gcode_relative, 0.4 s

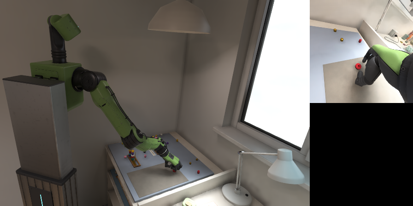R 309 -586 799, 14 -3 -99, -5 -100 3, 21, tips 17 22 106, 17 72 108, 6 43 74, -10 40 66. Base. Camera -731 -674 1624, 92 22 -33, 25 -97 7

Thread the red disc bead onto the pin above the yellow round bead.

G91 G1 X4.9 Y-11.0 Z-16.9 A0.0 B0.0 C7.2 S20.7
